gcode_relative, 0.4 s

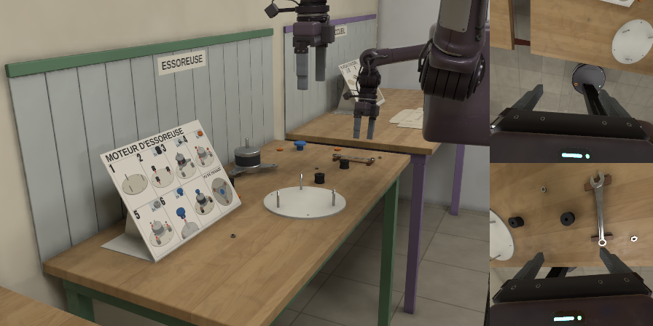R 397 -489 126, 2 26 -97, -21 -94 -26, 110. L 343 294 453, 0 0 -100, 0 -100 0, 110. Base. Camera 5 1335 619, 41 -86 -31, -90 -43 -3

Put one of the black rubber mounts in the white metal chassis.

T1 G91 G1 X34.4 Y18.2 Z-5.2 A-6.7 B0.5 C7.1 S110.0
